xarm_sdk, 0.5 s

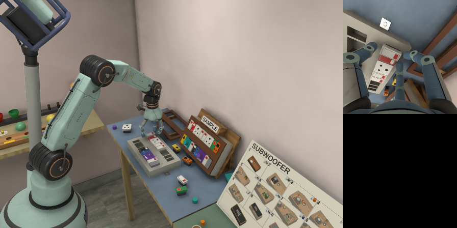R 449 246 865, 1 1 -100, 100 8 1, 48, tips 0 -62 147, 15 9 147, -15 9 147. Base. Camera 60 -991 1735, 31 80 -51, 93 -38 -2
arm.set_servo_cartesian([449.2, 245.8, 865.4, 179.3, -0.4, 94.8])
arm.set_gripper_position(290)
arm.move_thumb(0.0, -61.7, 146.7)
arm.move_index(15.3, 8.7, 146.9)
arm.move_middle(-15.1, 8.5, 146.6)
base.move(0.0, 0.0, 0.0)

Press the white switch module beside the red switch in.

arm.set_servo_cartesian([426.3, 250.6, 884.1, 180.4, -0.3, 43.8])
arm.set_gripper_position(291)
arm.move_thumb(0.0, -61.9, 147.0)
arm.move_index(15.2, 8.6, 147.0)
arm.move_middle(-15.2, 8.4, 147.2)
base.move(-0.1, -0.1, 0.0)
